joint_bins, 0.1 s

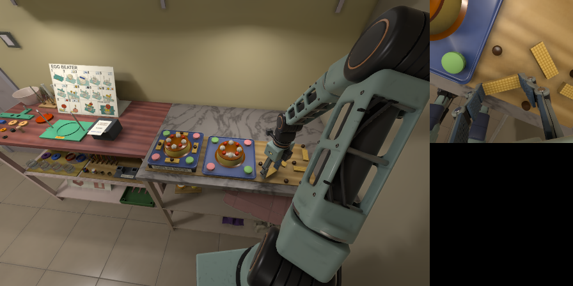R joints 40 35 20 118 -22 31 -32, 419 -168 43, -1 0 -100, 46 -89 0, 71. Torso joints 378. Base. Camera 0 127 694, 69 -7 -72, -10 -99 0

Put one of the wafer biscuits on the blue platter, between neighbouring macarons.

123 122 128 129 134 131 139 130 128 128 128 128
